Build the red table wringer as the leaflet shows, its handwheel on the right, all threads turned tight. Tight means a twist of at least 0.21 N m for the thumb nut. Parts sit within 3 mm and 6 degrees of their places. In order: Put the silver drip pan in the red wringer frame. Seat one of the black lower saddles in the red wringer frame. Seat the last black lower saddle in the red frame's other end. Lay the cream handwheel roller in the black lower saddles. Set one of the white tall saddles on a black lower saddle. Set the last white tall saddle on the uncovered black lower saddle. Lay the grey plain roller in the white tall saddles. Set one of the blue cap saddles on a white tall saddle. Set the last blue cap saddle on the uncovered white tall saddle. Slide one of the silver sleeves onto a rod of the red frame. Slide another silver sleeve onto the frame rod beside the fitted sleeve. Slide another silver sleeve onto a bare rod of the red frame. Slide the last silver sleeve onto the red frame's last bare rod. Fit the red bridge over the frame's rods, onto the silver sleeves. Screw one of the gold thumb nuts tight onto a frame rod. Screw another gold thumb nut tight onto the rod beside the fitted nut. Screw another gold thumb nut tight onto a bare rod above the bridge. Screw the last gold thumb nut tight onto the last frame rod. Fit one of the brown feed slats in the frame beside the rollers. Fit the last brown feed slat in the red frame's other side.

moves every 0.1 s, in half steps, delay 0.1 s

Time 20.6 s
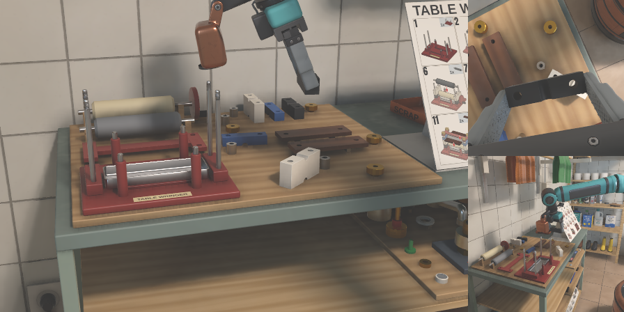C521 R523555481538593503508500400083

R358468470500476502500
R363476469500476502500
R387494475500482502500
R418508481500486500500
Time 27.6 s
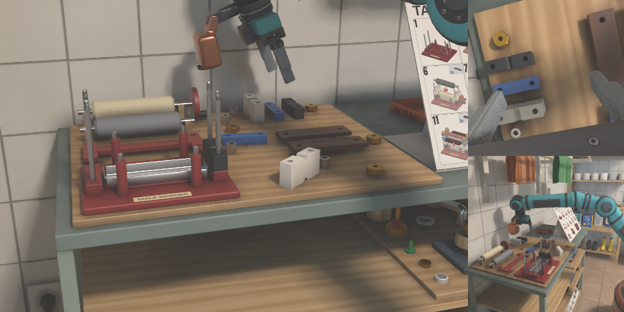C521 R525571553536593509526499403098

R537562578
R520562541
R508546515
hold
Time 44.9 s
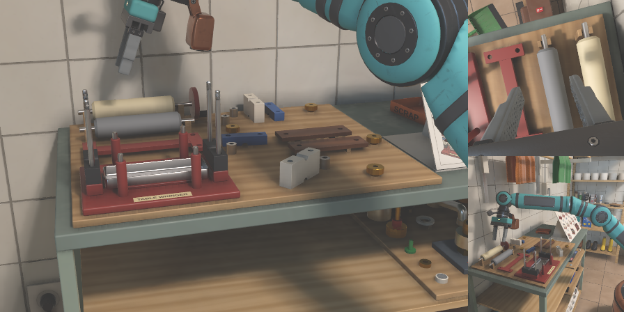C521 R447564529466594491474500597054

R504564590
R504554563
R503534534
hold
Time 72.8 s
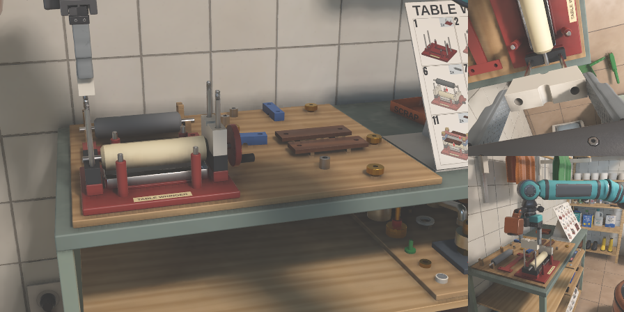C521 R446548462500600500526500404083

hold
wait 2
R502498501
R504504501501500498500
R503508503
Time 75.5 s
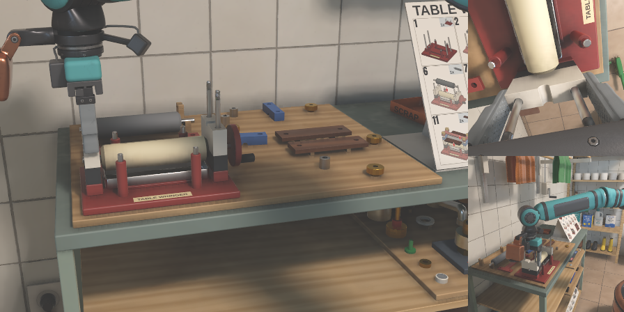C521 R446575463501600500526500404083

R502500501500500500510
R502500501500500500507
R502494501
R502470499
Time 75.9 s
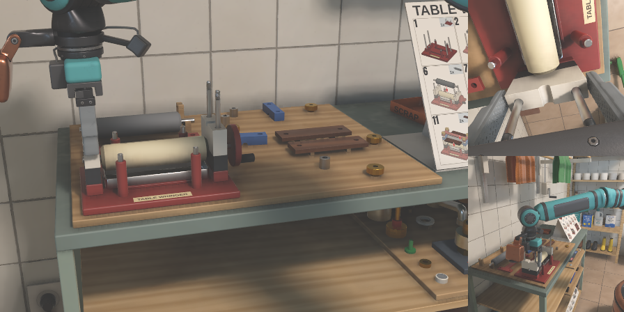C521 R446575463501600500526500404090

R502440499
R502404499
R503380503
R506380524
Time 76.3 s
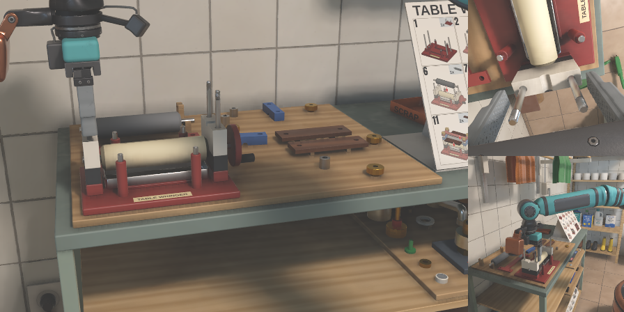C521 R446563463501600500526500404090

R506398554
R508442591
R509486619500500500464
R511520634
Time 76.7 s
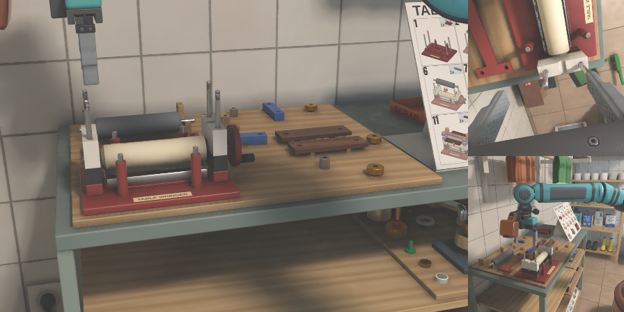C521 R446552474501600500526500404078

R512540638
R512552636500502500500
R511558634
R512564632
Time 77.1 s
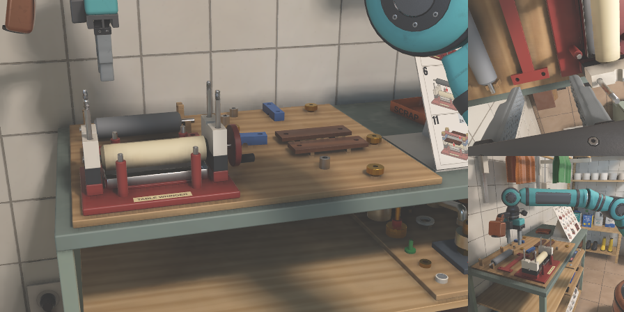C521 R448559497501600499526499403054

R511568629
R512574625
R512576617
R510572594
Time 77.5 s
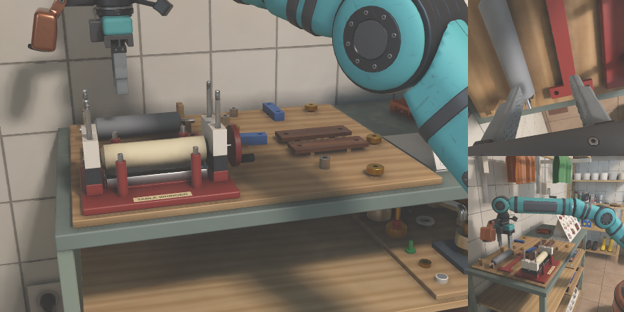C521 R449571517501600499526499403054

R507562566
R505540536
hold
hold
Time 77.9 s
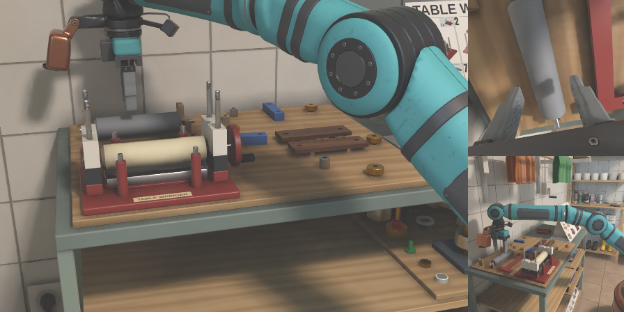C521 R450579526501600500526499403054

hold
hold
R502510501
R502524501501500502500
R502540501
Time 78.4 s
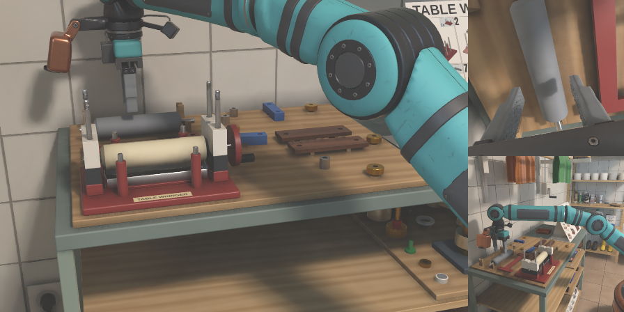C521 R450580526501600500526500403054

R502546499
R502544499
R502538499
R502524499
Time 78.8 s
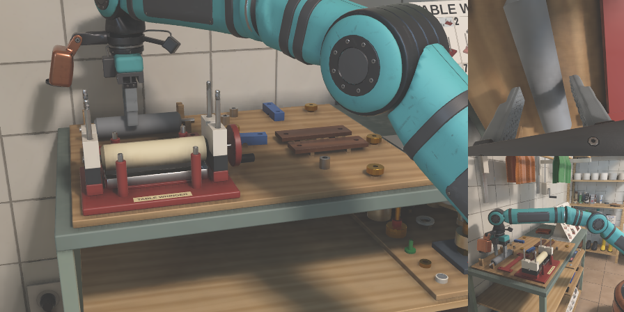C521 R450588526500600500526500403054

R502512499
hold
hold
hold
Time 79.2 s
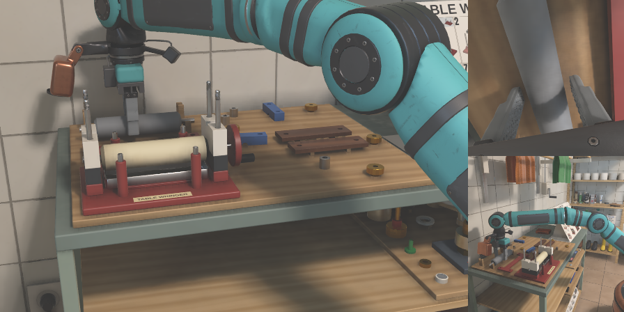C521 R450591526500600500526500403054

R502496499500500500481
hold
hold
hold
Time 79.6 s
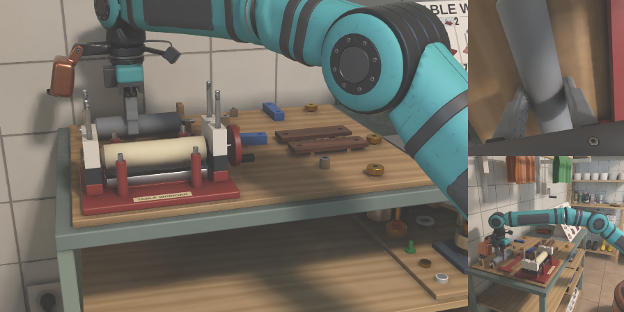C521 R450591526500600500526500403039

R502484499
R503460497500500500495
R508432479
R516408448
R523398419
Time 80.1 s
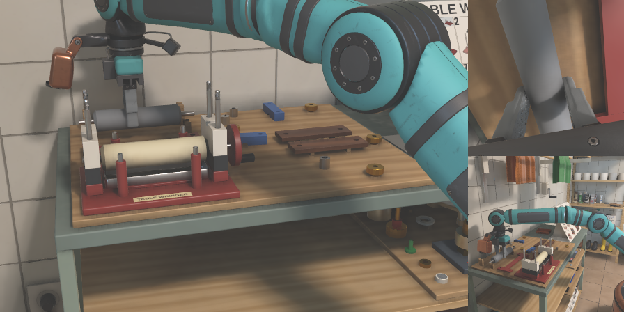C521 R450584524500600500526500403039

R529396400
R531402390
R534408387
R535414383
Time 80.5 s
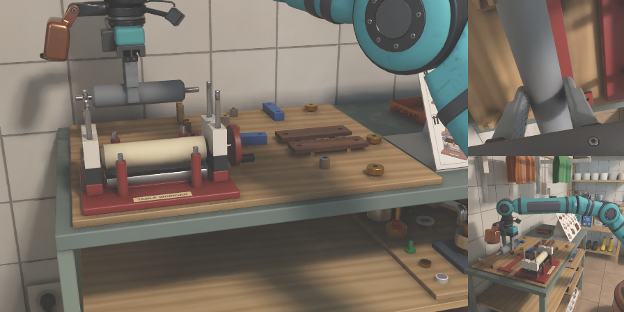C521 R455568507500600500526500403039

R536418379
R535422377
R538428373
R538446371
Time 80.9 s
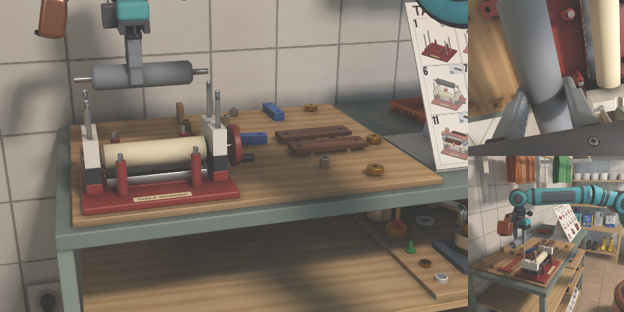C521 R460556488500600500526500403039

R539470370
R534514389
R522564425
R512592462
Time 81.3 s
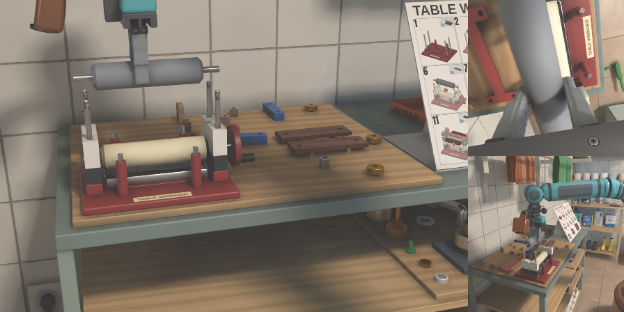C521 R465557469500600501526501403039

R506594485
R503566495
R505534497
hold
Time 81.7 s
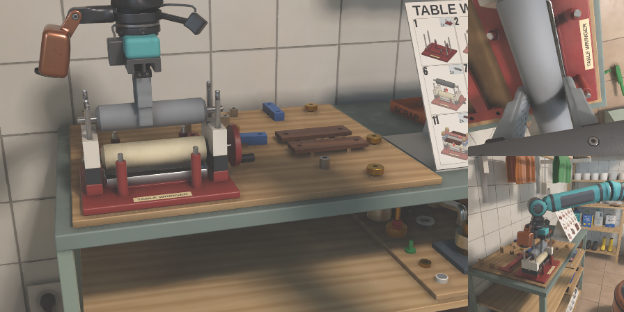C521 R466570468500600500526500403039

hold
R502496499
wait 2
R502498499
R502502501
R502508501
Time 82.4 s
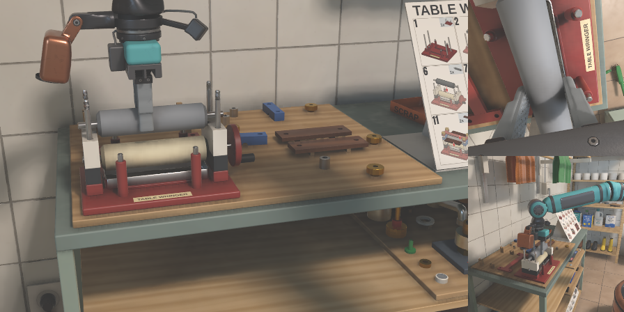C521 R466571468500600500526500403039

R502510501
R502510499
R502508499
hold
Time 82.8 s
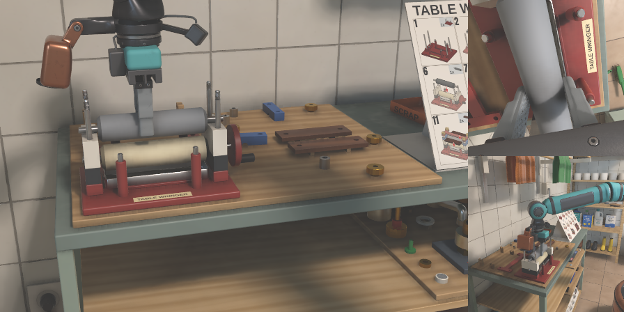C521 R466573468500600500526500403039

hold
hold
hold
R502496499500500500510
R502496499500500500507
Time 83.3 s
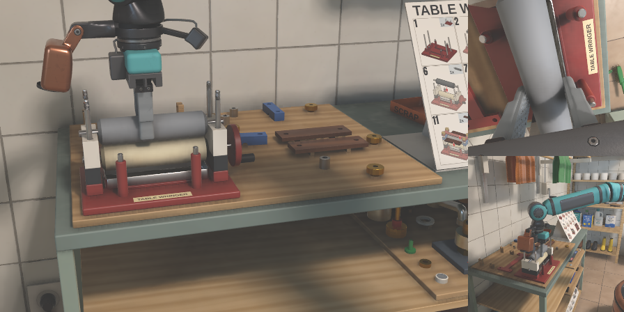C521 R466574468500600500526500403039

hold
hold
R502484499
R502460499
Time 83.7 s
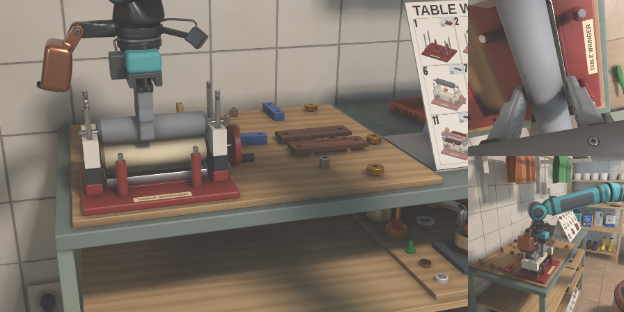C521 R466573468500600500526500403046

R502426499
R502394499
R502370499
R502358499
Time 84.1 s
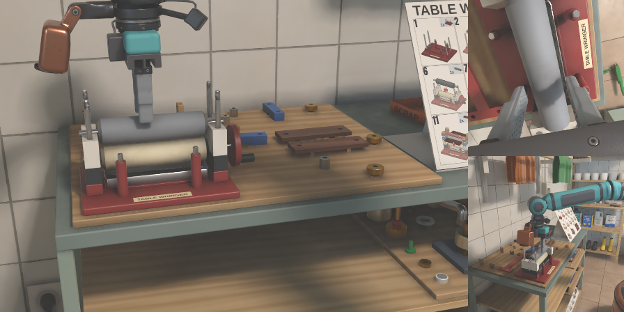C521 R466562468500600500526500403046

R505356503
R511356513
R524370535500500500540
R539394564500500500540
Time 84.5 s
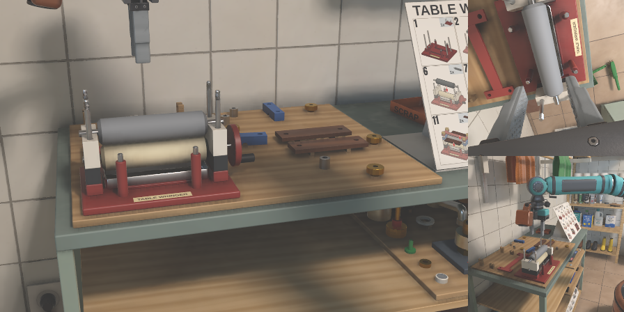C521 R466539469500600500526500403046

R553436589500500500540
R563482606500500500522
R565528606
R561566599
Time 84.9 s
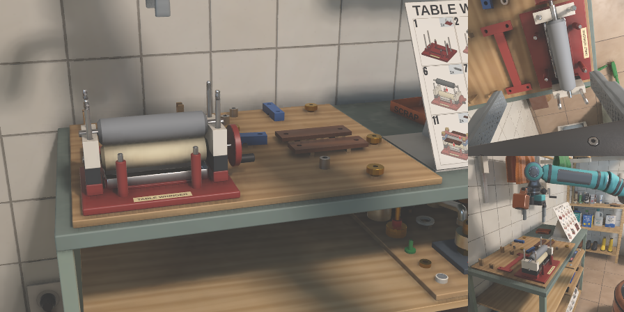C521 R474530483500600500526500403098

R553592587
R546610575
R539618562
R535626555500500500500
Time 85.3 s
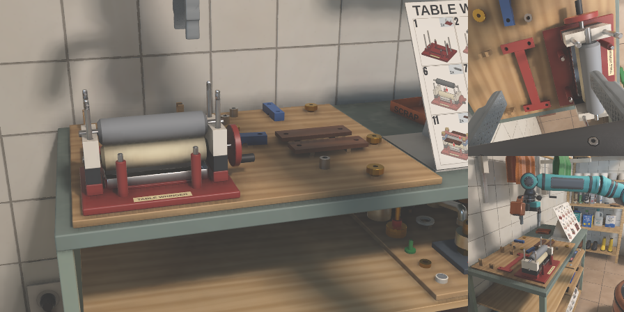C521 R482545497500600500526500403098

R538618560
R548598577
R559576597
R566558609
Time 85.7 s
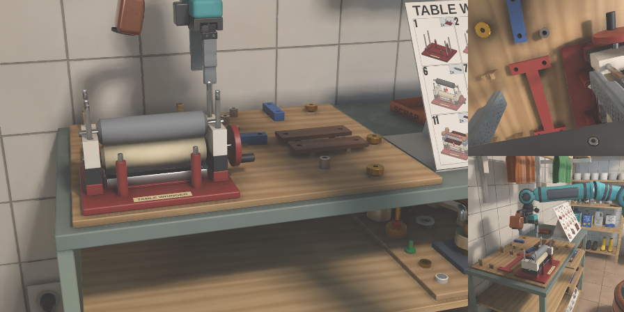C521 R488563508500600499526499403098

R568548616
R570540618
R571534621
R573532621
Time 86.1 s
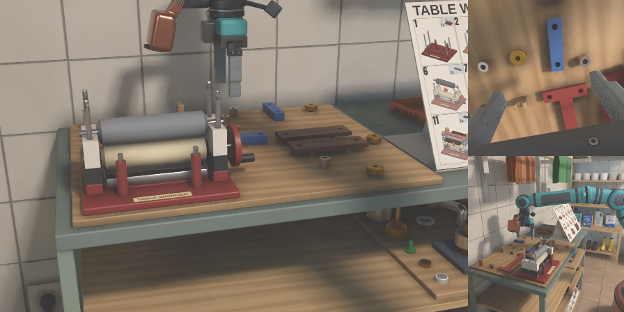C521 R499572526500600499526499403098

R574528624
R572526623
R573524623
R571526621
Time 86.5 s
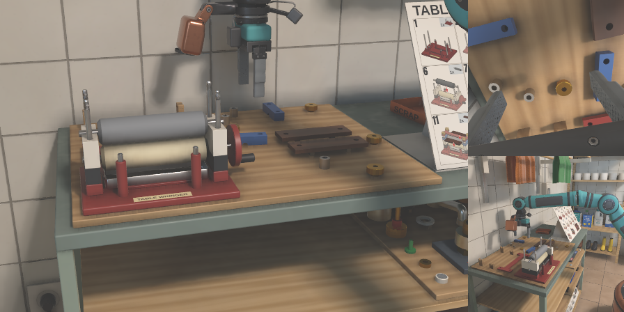C521 R510577546500600499526499403098

R562532602
R543542570
R526538536
R511524513
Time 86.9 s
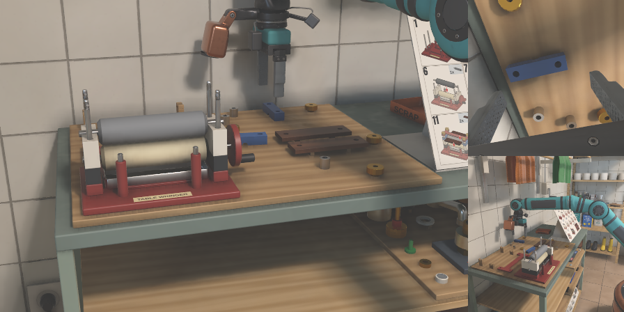C521 R519583562500600499526499403098

hold
hold
hold
hold
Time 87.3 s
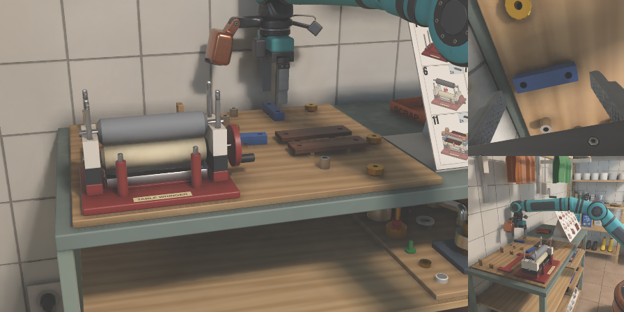C521 R520585563500600500526500403098

hold
R501498498
hold
R499498498
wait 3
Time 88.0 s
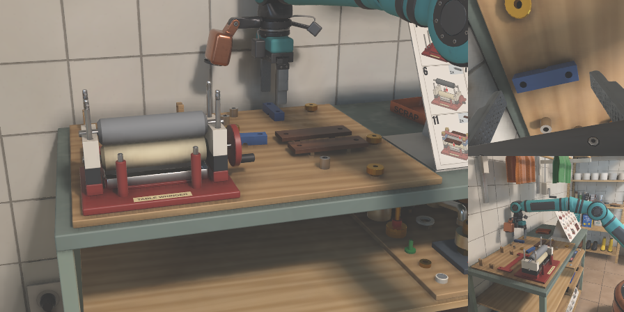C521 R519585563500600500526500403098

hold
R502508499
R502518499
R502530501
R502536501
